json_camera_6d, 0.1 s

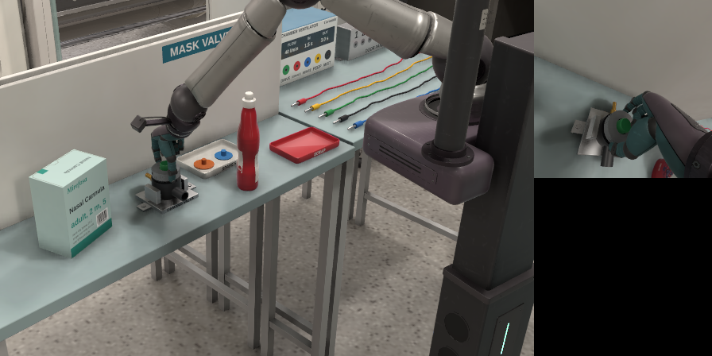R -231 -20 1663, -3 87 50, -49 -45 75, 38, tips 15 9 124, 15 80 125, 6 43 68, -10 40 61, -20 39 55. Base. Camera 1784, 3 -87 -50
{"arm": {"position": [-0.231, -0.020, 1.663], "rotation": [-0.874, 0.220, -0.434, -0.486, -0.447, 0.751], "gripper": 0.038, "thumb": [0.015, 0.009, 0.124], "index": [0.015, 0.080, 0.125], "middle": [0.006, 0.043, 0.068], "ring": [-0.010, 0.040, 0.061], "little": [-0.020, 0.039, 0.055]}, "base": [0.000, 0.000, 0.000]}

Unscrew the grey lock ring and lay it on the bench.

{"arm": {"position": [-0.230, -0.019, 1.662], "rotation": [-0.437, 0.436, -0.787, -0.899, -0.239, 0.367], "gripper": 0.023, "thumb": [0.016, 0.033, 0.122], "index": [0.017, 0.059, 0.122], "middle": [0.006, 0.043, 0.065], "ring": [-0.010, 0.041, 0.058], "little": [-0.021, 0.039, 0.053]}, "base": [0.000, 0.000, 0.000]}
